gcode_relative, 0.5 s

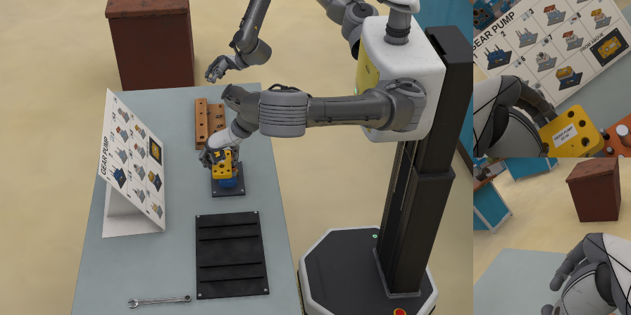R 600 -378 157, 75 28 -59, 20 -96 -21, 9, tips 17 32 122, 18 69 124, 7 47 80, -11 44 71. L 565 96 164, -1 -3 -100, -100 1 1, 53, tips 13 -15 134, 26 -84 135, 8 -84 135, -11 -47 60. Base. Camera 555 1336 1279, -2 -75 -66, -100 6 -3

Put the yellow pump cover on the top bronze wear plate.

T1 G91 G1 X0.0 Y-0.4 Z-0.2 A0.0 B0.0 C0.0 S9.0
T2 G91 G1 X-11.3 Y-81.3 Z-4.9 A-0.6 B-0.2 C-0.1 S37.7
